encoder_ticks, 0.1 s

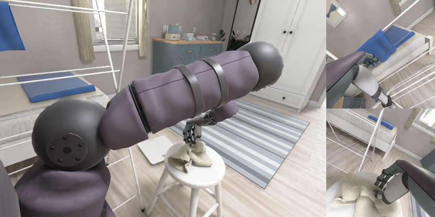R joints -59 -52 -117 86 -14 47 -72, 195 -700 524, 0 22 -98, 100 1 0, 7, tips 15 28 140, 23 49 142, 4 51 140, -13 48 135, -28 45 121. L joints -86 36 -52 84 -13 56 43, 536 -101 1007, 0 0 -100, -100 0 0, 114, tips 15 24 137, 21 -109 141, 4 -109 140, -13 -110 136, -28 -111 118. Torso joints 288. Camera -192 -141 1024, 65 -62 -44, -66 -75 6
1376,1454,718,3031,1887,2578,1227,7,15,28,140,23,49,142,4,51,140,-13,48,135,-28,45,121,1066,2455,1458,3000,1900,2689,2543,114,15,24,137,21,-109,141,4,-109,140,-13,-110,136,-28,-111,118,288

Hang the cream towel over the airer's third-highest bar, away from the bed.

1324,1421,693,3014,1864,2544,1244,0,17,50,133,20,34,135,4,47,138,-12,47,135,-28,46,121,1067,2455,1459,3000,1900,2690,2543,114,15,24,137,21,-109,141,4,-109,140,-13,-110,136,-28,-111,118,289
